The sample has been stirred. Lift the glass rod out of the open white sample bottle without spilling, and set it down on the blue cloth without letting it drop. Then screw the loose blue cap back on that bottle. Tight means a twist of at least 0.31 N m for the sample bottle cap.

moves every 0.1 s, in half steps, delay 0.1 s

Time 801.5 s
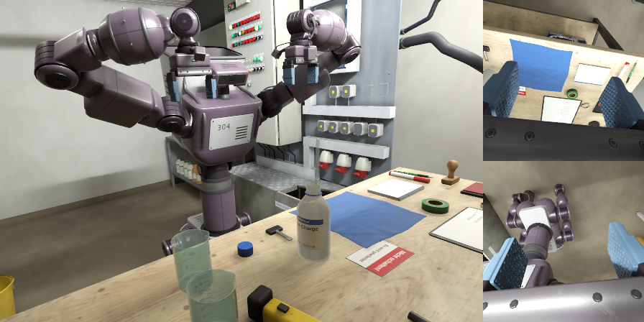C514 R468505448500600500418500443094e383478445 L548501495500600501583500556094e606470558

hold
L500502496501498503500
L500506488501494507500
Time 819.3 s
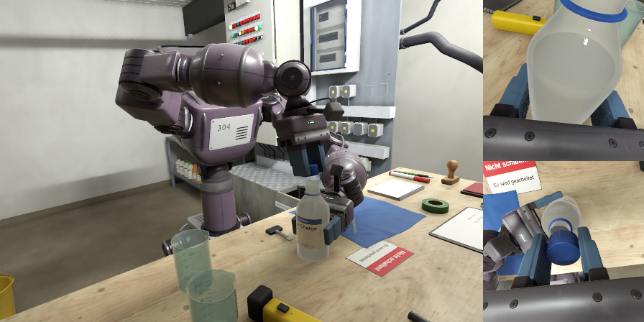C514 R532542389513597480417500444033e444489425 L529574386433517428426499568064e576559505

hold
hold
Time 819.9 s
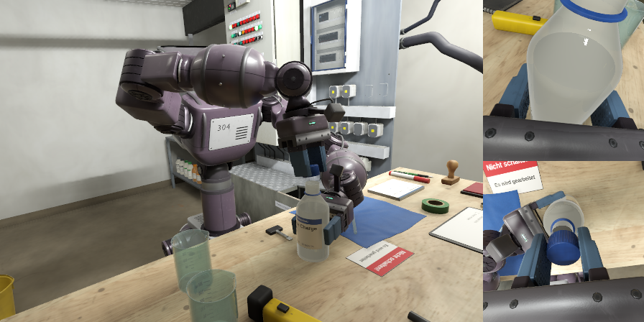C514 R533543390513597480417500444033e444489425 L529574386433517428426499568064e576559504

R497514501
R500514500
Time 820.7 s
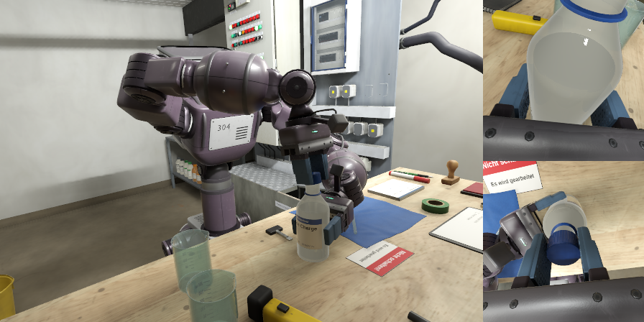C514 R534547389510598485417500444033e448492425 L529574386433517428426499568064e576559504

R500514500523502515500
R499514502518500512500e534512505
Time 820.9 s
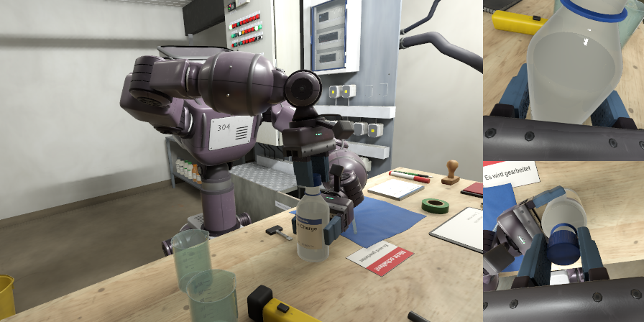C514 R534548389506599492417500444033e450493425 L529574386433517428426499568064e576559504

R499510502
R500508500502504501500
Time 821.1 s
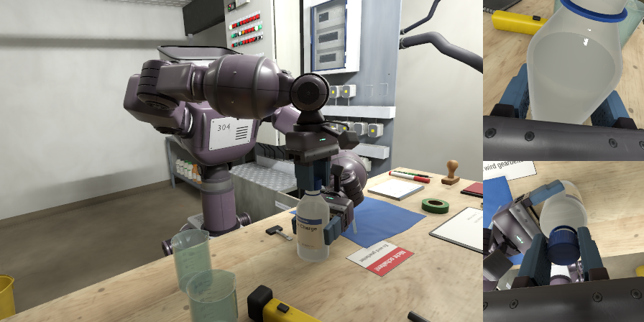C514 R534550389501600499417500444033e454495425 L529574386433517428426499568064e576559505

R500506500500530500500
R500506500500560500500
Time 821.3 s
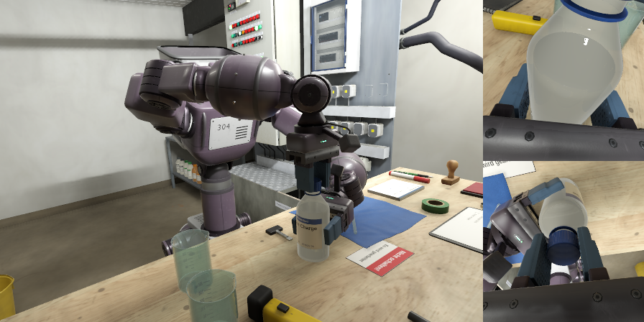C514 R534550390501600500416500445033e454495425 L529574386433517428426499568064e576559505

R500506500500586500500
R500506500500604500500
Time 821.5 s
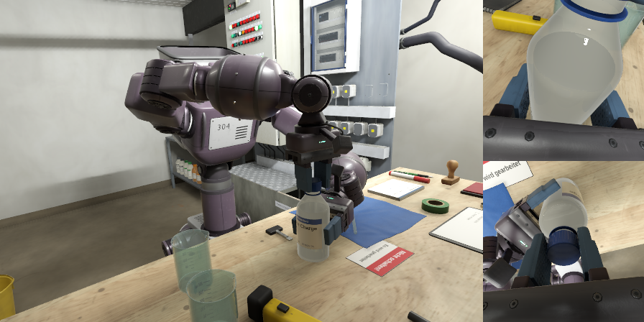C514 R534550390500600500404500471033e455494426 L529574386433517428427499568064e575559505

R500506500498610499500e506484506
R500506500498610499500
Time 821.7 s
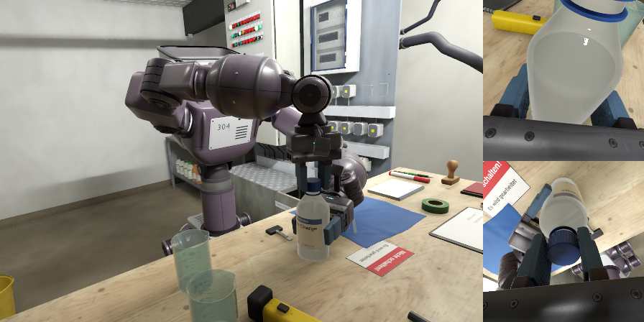C514 R534550390500600500401500510033e455493426 L529574386433517428426499568064e575559505

R500506500498612499500
R501504498498612499500
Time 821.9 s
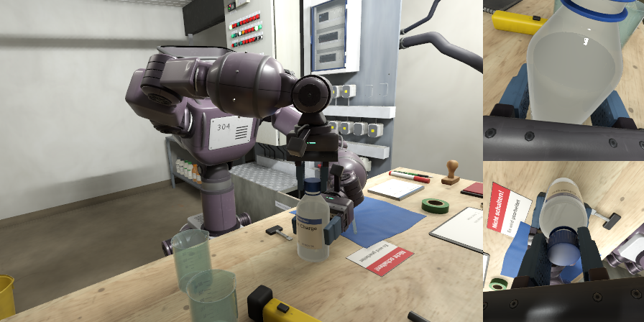C514 R534550390500600500408500539033e456492427 L529574386433517428426499568064e575559505

R501504498498612499500e507482508
R501504498497612498500
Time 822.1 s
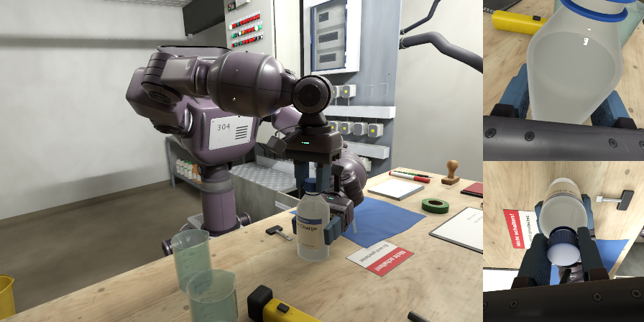C514 R534550390500600501431499573033e456491427 L529574386433517428426499568064e576559505

R501504498497612498500
R501504498497610498500
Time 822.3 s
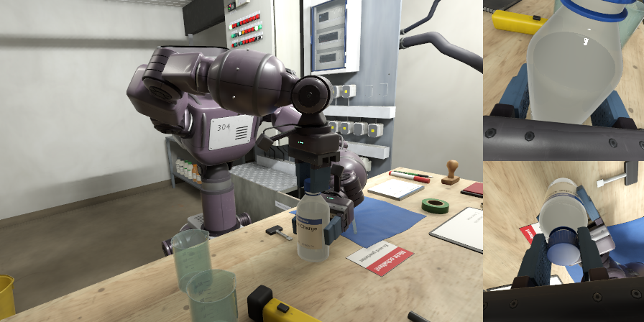C514 R534550390500600501476499597033e457488428 L529574386433517428426499568064e576559504

R501504498496610500500e509480512
R501502498496612500500
